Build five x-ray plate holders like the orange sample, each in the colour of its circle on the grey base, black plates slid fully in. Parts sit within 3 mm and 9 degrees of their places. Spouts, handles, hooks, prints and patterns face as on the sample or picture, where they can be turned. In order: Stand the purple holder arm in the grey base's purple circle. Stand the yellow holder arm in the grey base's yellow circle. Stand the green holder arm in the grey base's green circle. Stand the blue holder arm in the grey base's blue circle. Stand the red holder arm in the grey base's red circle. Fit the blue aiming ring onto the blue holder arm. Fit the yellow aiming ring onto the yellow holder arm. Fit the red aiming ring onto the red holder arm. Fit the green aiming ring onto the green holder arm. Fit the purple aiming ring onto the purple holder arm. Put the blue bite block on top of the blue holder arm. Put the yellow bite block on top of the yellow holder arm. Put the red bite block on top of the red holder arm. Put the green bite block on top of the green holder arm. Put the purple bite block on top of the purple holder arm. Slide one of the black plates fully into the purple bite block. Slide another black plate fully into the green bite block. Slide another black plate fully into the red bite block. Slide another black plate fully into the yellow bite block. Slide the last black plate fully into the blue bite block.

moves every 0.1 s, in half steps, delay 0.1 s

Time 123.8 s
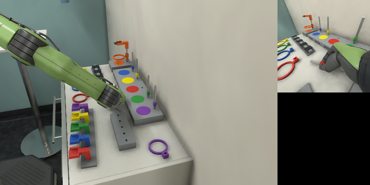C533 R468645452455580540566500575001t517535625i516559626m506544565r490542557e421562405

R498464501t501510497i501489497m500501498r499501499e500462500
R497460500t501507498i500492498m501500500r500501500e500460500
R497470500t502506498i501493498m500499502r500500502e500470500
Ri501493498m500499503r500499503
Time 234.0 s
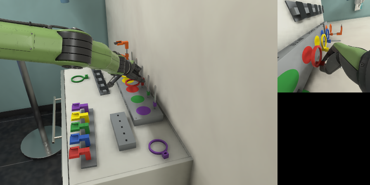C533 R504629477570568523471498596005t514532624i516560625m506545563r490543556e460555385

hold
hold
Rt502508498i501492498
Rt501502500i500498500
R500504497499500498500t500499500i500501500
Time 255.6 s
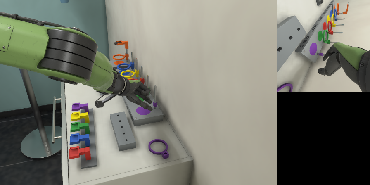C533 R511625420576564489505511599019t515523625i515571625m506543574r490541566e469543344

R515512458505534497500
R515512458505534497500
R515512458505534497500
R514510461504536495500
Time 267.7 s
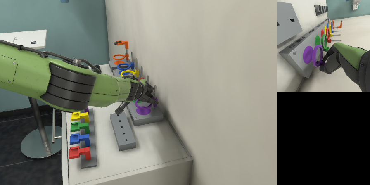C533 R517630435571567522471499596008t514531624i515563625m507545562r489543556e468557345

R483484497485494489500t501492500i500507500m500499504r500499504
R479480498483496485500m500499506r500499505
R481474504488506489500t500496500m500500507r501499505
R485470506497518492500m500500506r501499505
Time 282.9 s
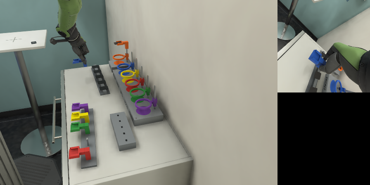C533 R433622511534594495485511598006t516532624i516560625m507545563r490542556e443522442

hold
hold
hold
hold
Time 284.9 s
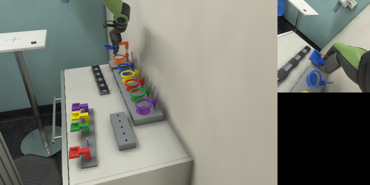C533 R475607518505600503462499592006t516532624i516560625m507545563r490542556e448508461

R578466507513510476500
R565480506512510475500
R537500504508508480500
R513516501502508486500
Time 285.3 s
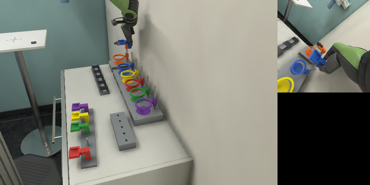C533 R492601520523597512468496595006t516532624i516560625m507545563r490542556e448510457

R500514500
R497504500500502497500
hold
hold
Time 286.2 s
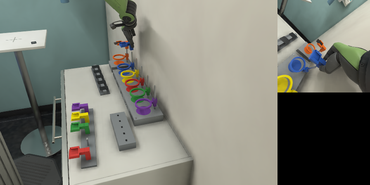C533 R492603520526596512470497595006t516532624i516560625m507545563r490542556e447511456

hold
hold
R498500501
hold
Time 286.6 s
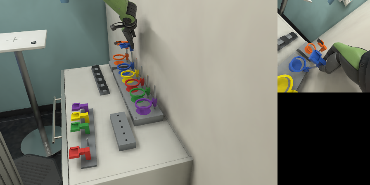C533 R492604520526596512470497595006t516532624i516560625m507545563r490542556e447512456

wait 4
R500498500
R500498497500500503500
R504498495
R504498492498500504500
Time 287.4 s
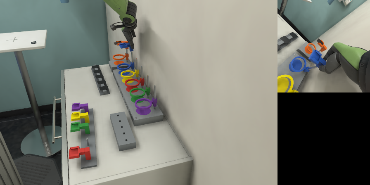C533 R492604519526596512470496595006t516532624i516560625m507545563r490542556e447512456

hold
R503498498498502501500
hold
hold
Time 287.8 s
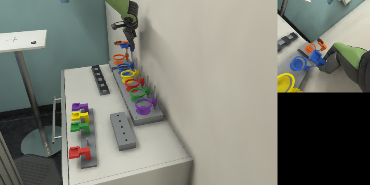C533 R493604518524596510471497596006t516532624i516560625m507545563r490542556e448512457

hold
R497500500
Rt502514496i502488496r500501500
Rt502518494i502484494
R497500500t502519494
R497504500502502499500i503483494
R497506500
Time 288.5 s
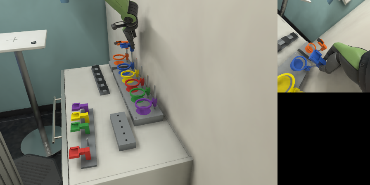C533 R493604518524596510471497596005t516532624i516560625m507545563r490543556e448512457

R499508498500502497500
R500508500i503482493
R497506500500502497500
R497508500502502496500
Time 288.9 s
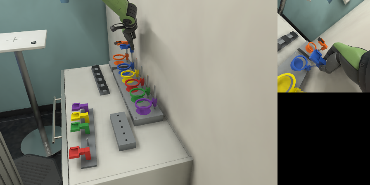C533 R492606518526596511472497596005t516533624i516560625m507545563r490543556e447513456

hold
R499506498
R499506498
hold
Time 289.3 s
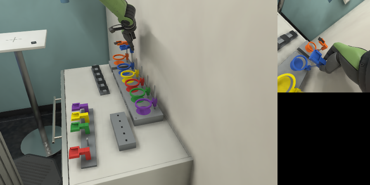C533 R492606518528595511473496596005t515533624i516560625m507545563r490543556e447514454

hold
hold
R502508499
R502516499
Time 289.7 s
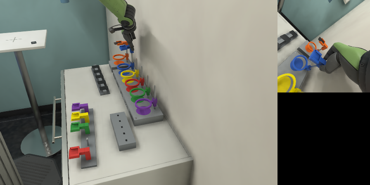C533 R492607518528595511473496596005t515533624i516560625m507545563r490543556e447514454

R500522500
R499520498
hold
hold
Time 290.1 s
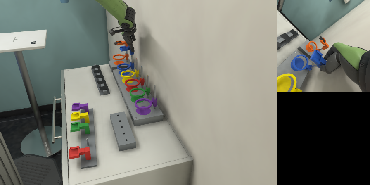C533 R492609518528595511473496596004t514533624i516560625m507545563r490543556e447517455

R499506496
hold
Rt505517494
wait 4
R498510497
R498522497e499516498
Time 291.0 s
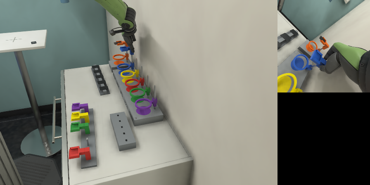C533 R492609518528595511473496596005t514533624i516560625m507545563r490543556e447517455

R499536498e500530500
R500540497e500534500
R500528497e499522498
hold
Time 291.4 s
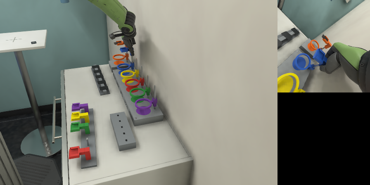C533 R492614518528595511473496596005t515533624i516560625m507545563r490543556e447522455

hold
hold
R500506497
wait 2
R499502498500500503500t505518494i503483494
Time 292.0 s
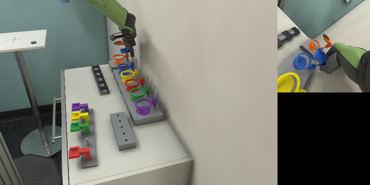C533 R492615518528595511473496596005t515533624i516560625m507545563r490543556e447522454

R499500498499500506500t504514496i502487496
Rt501505499i501496499
R499500498t500499500i500501500
R498500497t500498500i500502500
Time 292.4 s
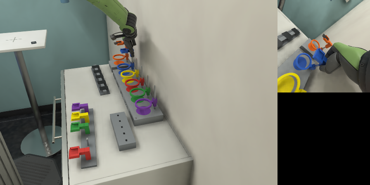C533 R492615518526596511473496596006t515532624i516561625m507545563r490543556e447522455

Rt500497500i500503500
Rt500496500i500503500
Rt500495500i499506500m500498503r500498504
Rm500499504r500499505
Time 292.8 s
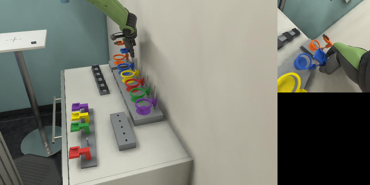C533 R492615518525596511473496596012t515528624i516565626m507545563r490543556e447522455

Rm499498508r500499505
Ri500501500m499500506r500499505
R500490500m500500505r500499504e500490500
R500472500r500499503e500474500
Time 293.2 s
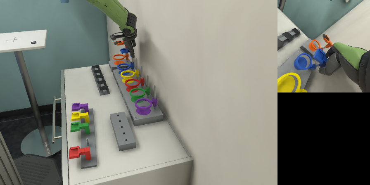C533 R492614518525596511473496596016t515525624i515569626m506543572r490541564e447521455

R497458500m500500502e500460500
R497454500e500456500
R497462500m500501501r500500501e499462498
R497478500e499478498
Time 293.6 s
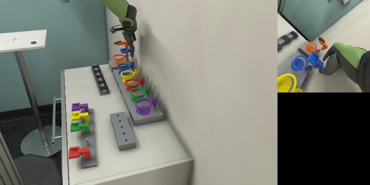C533 R492606518526596511473496596016t515525624i515569626m506543573r490540565e447514455

hold
hold
hold
hold
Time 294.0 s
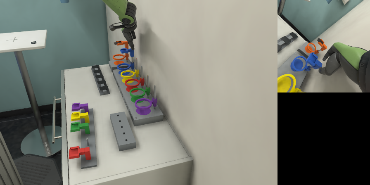C533 R492605518525596511473496596016t515525624i515569626m507544574r490540566e447512455

R500498500
Rt500508500i500491500
Rt500511500i501487500
Rt500506500i501493500
Rt501508498i502491497m500500499r500500499
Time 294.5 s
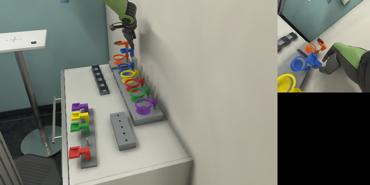C533 R492604518526596511473496596004t515533624i516560626m507544574r490540566e447511455

Rt500501500i500498500m499500500r500499500
Rt500502501r500499500
Rt500498501i500502501r500500501
Rt501511497i502488496m500500499r500501498
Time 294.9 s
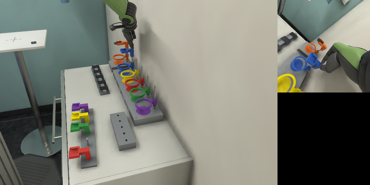C533 R492604518526596511473496596000t515536624i516557626m506544574r490540566e447511455

Rt500501500i500499500m500500501r500501500
Ri499503501
hold
hold
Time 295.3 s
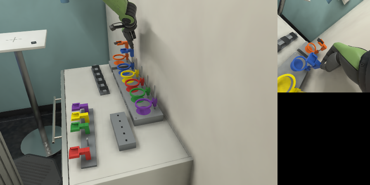C533 R492604518526596511473496596000t515538624i516555625m506544574r490541566e447511455

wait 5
R498502501
R498506501502502499500
R500508500502502496500
R499506498503500493500
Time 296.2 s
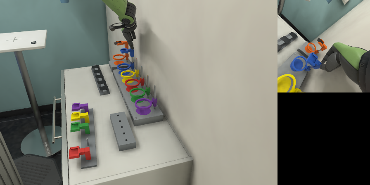C533 R492605518526596511474496596000t515537624i516557626m506544575r490541566e447512454

R499504498
R500504497500500497500
hold
hold
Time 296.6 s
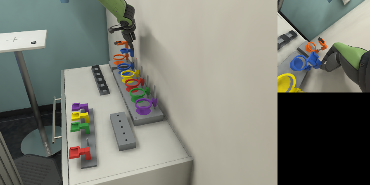C533 R492606518529595512473496596000t515537624i516556626m506544575r490541566e447513453

hold
hold
hold
R499506498
R499512498e500510500
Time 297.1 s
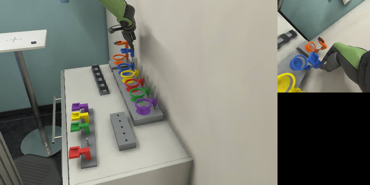C533 R492606518530595512473496596000t515537624i516556626m506544575r490541566e447513453

R499518498e500516500
R500516497
hold
hold
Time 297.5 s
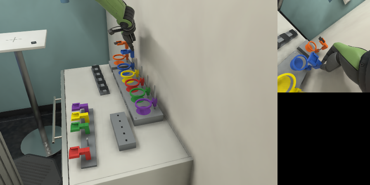C533 R492607518530595513473496596000t514537624i516556626m506544575r490541566e447515453

hold
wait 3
R500504497t502499500
R500496497e499490498
R500488497i500500499e500484500
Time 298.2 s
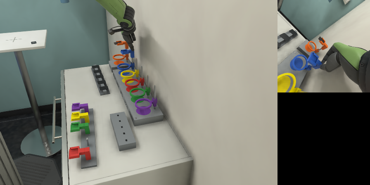C533 R492607518530595513473496596000t515537624i516557626m506544575r490541566e447515453

R499488498e500486500
Rt499500500i500501500
Ri500501501
hold
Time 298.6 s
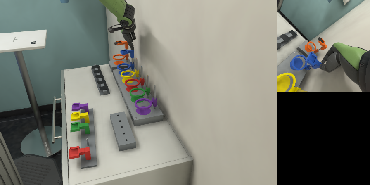C533 R492605517529595512473496596000t516536624i516557625m506544575r490541566e447512453

hold
hold
R499494498500498503500t500492500i499508500
R497490500499496506500t500486500i499514500
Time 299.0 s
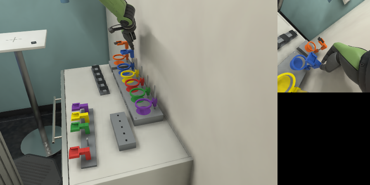C533 R492605517529595512473496596000t515536624i516557626m506544575r490541566e447512453

R497488500499496506500
R497490500499496506500
hold
hold
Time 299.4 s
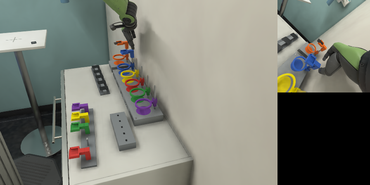C533 R492603517524596512471495595019t515523624i515571626m506544575r490541566e447511454

hold
hold
B500500496
B500500487
B500500472
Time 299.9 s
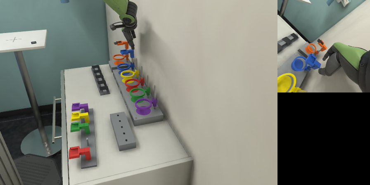C533 R492603516525596512471495596020t515523624i515571626m506544575r490541566e447511454

R499500496 B500500458
R500500493 B500500446
B500500437
R500498497 B500500430
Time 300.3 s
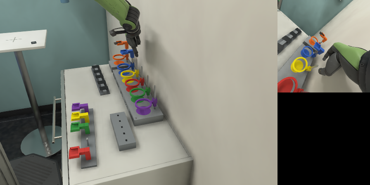C533 R498604492526596509484495599020t515523624i515571626m506544575r490541566e446511439

B500500427
B500500427
B500500430
B500500435
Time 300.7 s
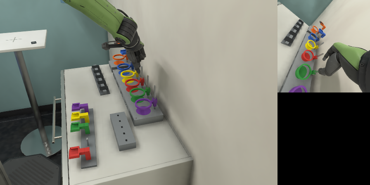C533 R501603451527596503506495600020t515523624i515571626m506544575r490541566e438511412

B500500444
B500500455
R500500503500500500500 B500500468
R499500506 B500500482
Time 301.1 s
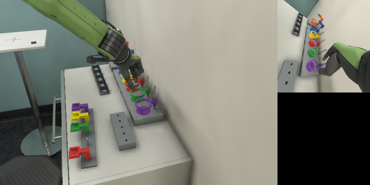C533 R497603422527596499522495597020t515523624i515571626m506544575r490541566e428511392

hold
R501498504
hold
hold
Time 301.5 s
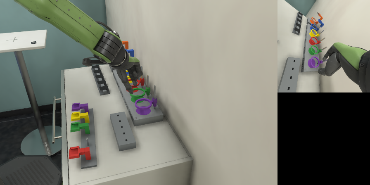C533 R496603419527596498524495597020t515523624i515571626m506544575r490541566e426511388

hold
R483508500500492503500
R465518502499484506500
R446528503499476508500
